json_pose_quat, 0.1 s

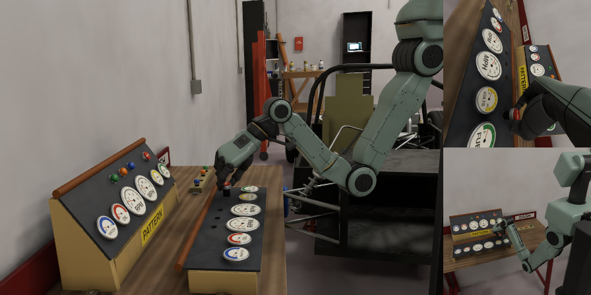R 668 119 91, 35 -33 -88, 71 71 1, 12, tips 20 35 148, 21 79 150, 8 54 75, -14 51 67. Base. Camera 629 1192 450, 5 -97 -23, -100 -3 -5
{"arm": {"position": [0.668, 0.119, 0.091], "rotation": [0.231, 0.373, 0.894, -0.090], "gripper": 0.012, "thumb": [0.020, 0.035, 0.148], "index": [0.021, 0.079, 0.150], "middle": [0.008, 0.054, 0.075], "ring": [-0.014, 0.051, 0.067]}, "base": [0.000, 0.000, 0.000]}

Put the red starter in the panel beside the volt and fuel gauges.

{"arm": {"position": [0.669, 0.119, 0.087], "gripper": 0.000, "thumb": [0.021, 0.050, 0.144], "index": [0.022, 0.065, 0.146]}}
